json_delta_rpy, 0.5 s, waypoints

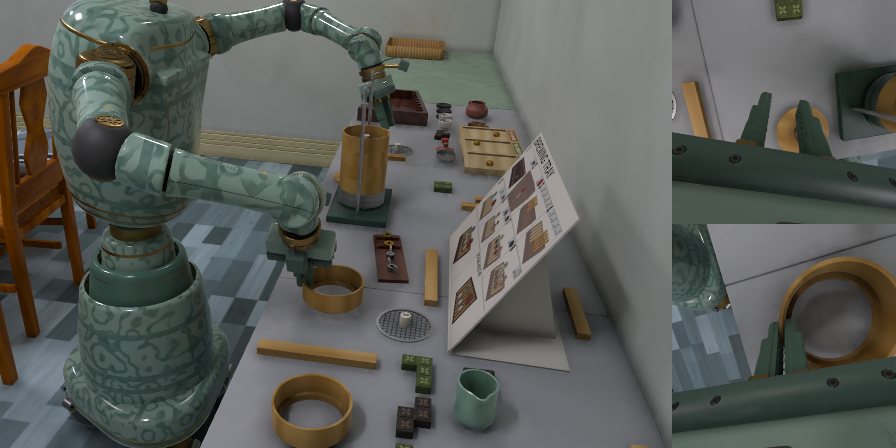R 511 -388 47, 1 39 -92, 100 -5 -1, 4. L 609 261 155, 36 -13 -92, -35 -94 -1, 28. Base. Camera 674 -1311 618, -11 89 -44, 99 14 4

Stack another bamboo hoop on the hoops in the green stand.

{"right": {"position": {"x": -40.3, "y": 138.3, "z": 113.7}, "rotation": {"roll": -0.3, "pitch": 0.2, "yaw": -2.9}, "grip": 0.00}, "left": {"position": {"x": -0.2, "y": 0.1, "z": 0.2}}, "base": {"forward": 0.0, "left": 0.1, "turn_left": 0.0}}
